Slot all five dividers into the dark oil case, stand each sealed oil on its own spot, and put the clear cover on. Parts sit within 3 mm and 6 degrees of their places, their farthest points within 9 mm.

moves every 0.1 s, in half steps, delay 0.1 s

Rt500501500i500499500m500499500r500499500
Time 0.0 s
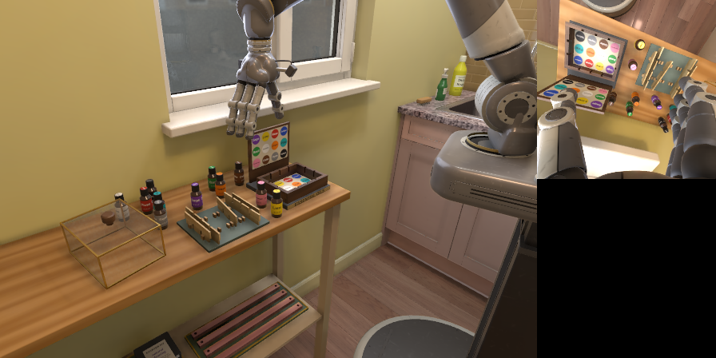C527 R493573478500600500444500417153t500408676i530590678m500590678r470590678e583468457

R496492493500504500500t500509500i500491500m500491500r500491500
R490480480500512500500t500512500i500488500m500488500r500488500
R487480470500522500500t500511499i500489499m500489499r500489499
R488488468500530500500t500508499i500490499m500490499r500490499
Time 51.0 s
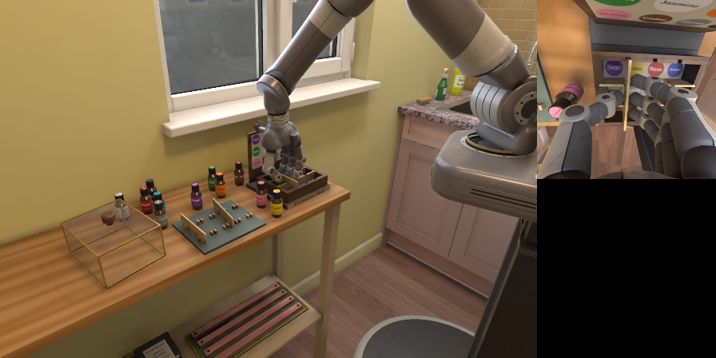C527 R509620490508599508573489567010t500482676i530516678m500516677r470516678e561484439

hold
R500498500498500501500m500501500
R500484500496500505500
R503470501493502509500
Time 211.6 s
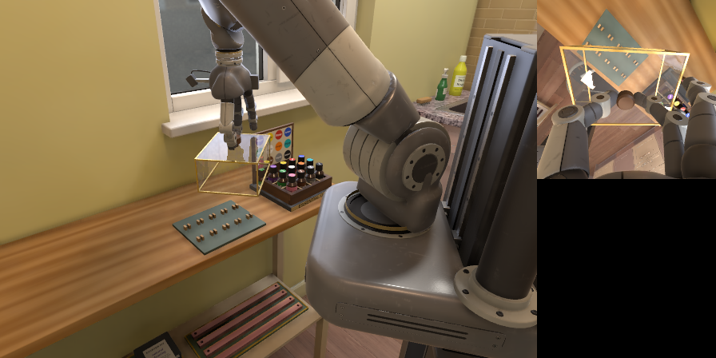C527 R480576456500600505518495598022t500475675i530595676m500520678r470595676e482479357

R586496558499532498500e484508563
R583498565500532500500
R579498570502534499500
R572498574502534499500
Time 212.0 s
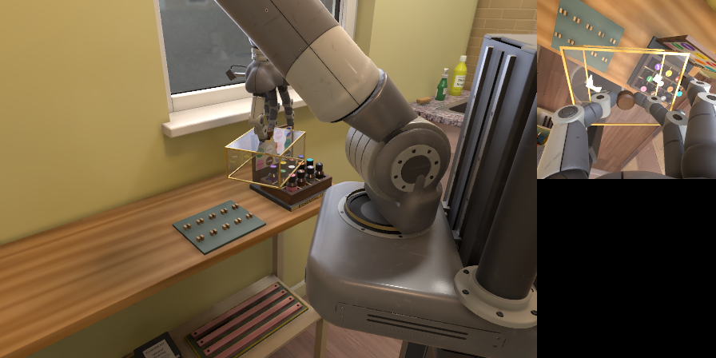C527 R497576467502600504539496592022t500475675i530594677m500520678r470595676e480480372

R563502579502534499500
R555518581502534499500
R545536576502532499500e484548595
R530554554502524499500e481552574
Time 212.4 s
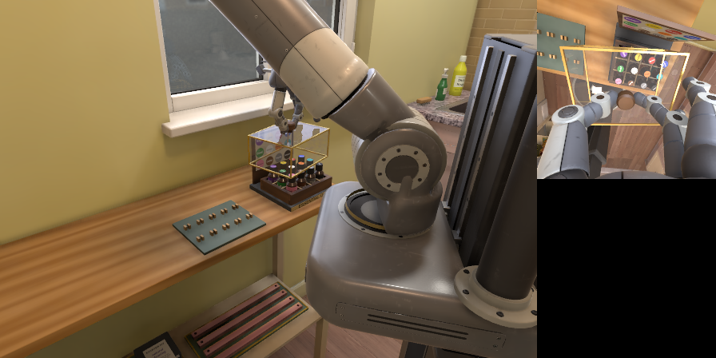C527 R514578486503600503565495576022t500475675i530594677m500520678r470595676e479485393

R516564530502516499500e482546548
R506554510503508501500e485534525
R501536502503502501500e489520509
R499516498e494508501
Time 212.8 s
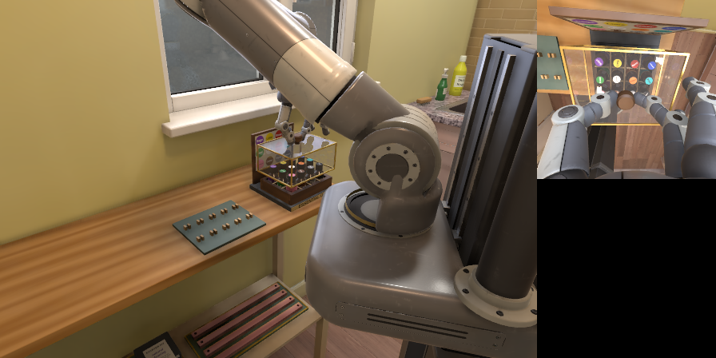C527 R519591494504600502575496566022t500475675i530594677m500520678r470595676e475495406

R499504498e498502497
Re498500497
hold
hold
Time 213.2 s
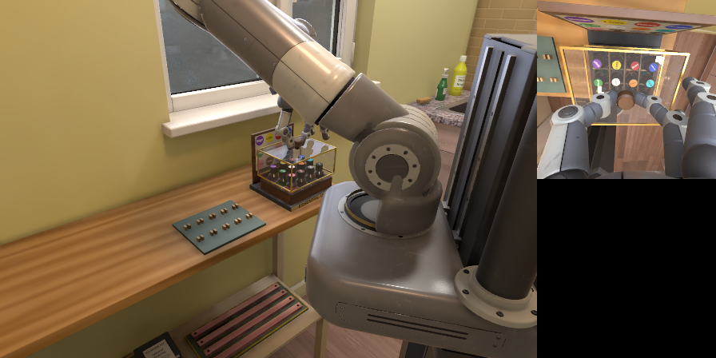C527 R519593494504600503575495566022t500475675i530594677m500520678r470595676e475497407

R500502500499500498500
R500506500
R498514501
R500520500
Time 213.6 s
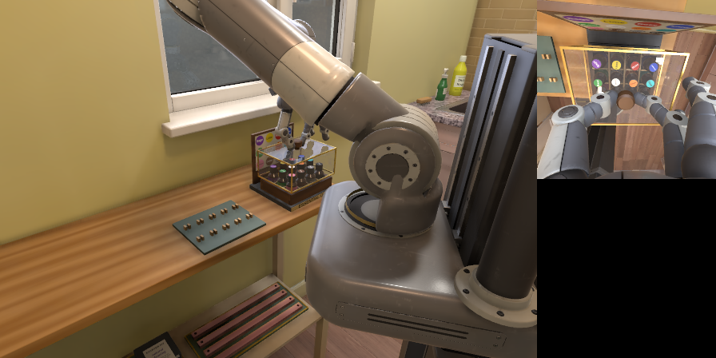C527 R519594494505600503575495566022t500475675i530594677m500520678r470595676e474497407

R502524499
R500526500
R499526498
R502524499
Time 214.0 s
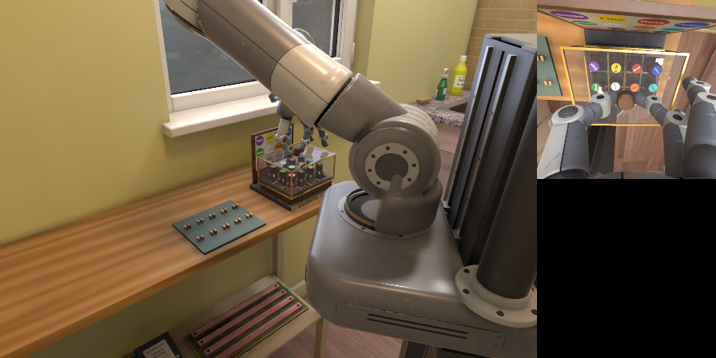C527 R519600494505600503575495566022t500475675i530594677m500520678r470595676e473500409

R502518499
R499512498
R497504499
R500500500
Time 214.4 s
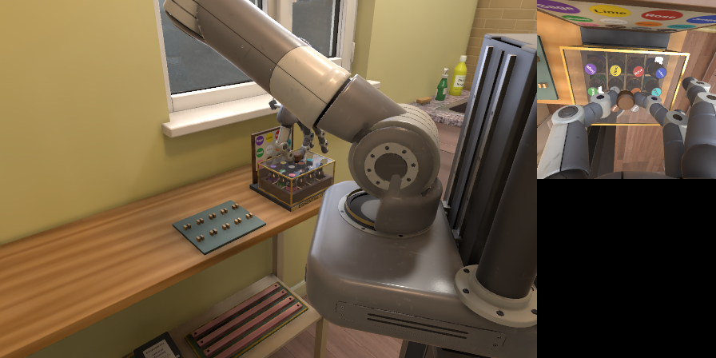C527 R519605494504600503575495566022t500475675i530594677m500520678r470595676e472502410

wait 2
R500500500t500515495m500476490
R500502500t500505498m500491497
Rt500499500m500501500
Rt500498500m500502500
Rt500497500m500503500
Rt500496500m500503500
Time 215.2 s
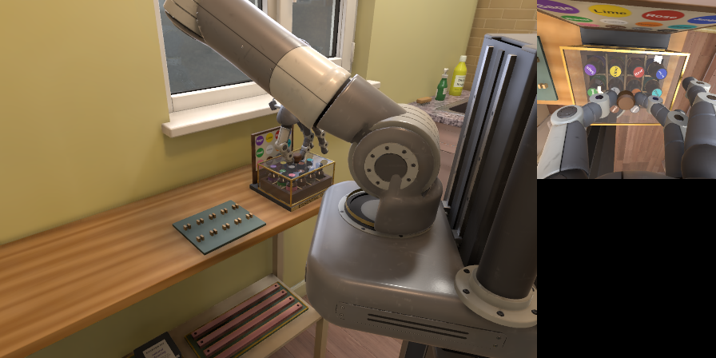C527 R519605494504600503575495566026t500473675i530594677m500523678r470595676e473502410

Rt500491500i500515492m500509499r500515492
R499496498t500490501i500517491m500507500r500517491
R499478498t500490501i500517490r500517490
R500456500t500497500i500516489r500516489
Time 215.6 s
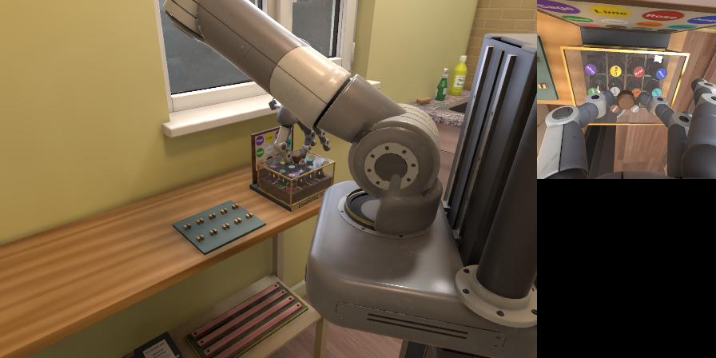C527 R519604494505600503575495566041t500466676i530608670m500530678r470608669e473502410

R501432497t500502500i500513490r500513490
R502418492t500504500i500510492r500510492e514464473
R505410481
R508418463i500504497
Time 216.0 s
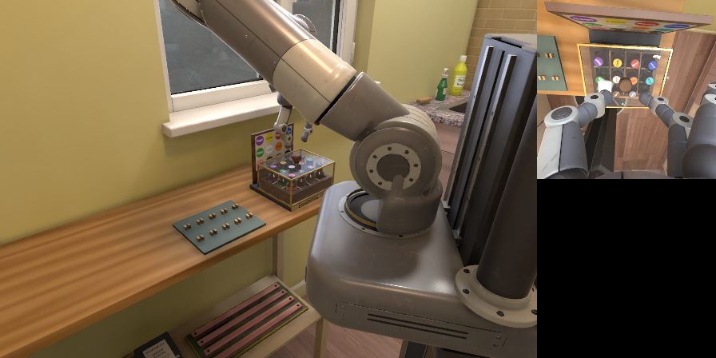C527 R519588493505600503575494566042t500466676i530622660m500531678r470623659e475495405

R513438439i500502498r500501499
R517464423
R518490417e501478434
R515508428i500502498e494492447
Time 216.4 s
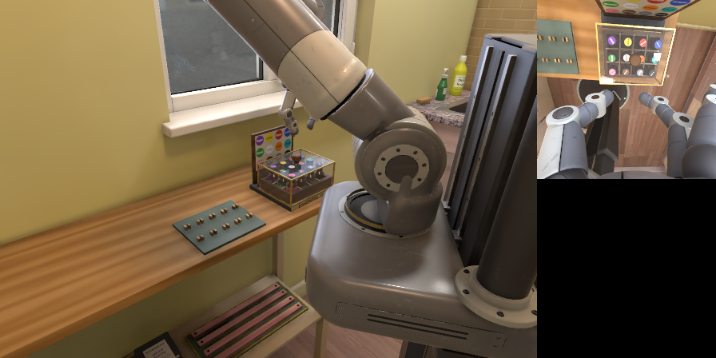C527 R522577479504600504575494566040t500467676i530623659m500531678r470624657e478485391

R511520452i500503497
R506520475
R502512492
R501504497
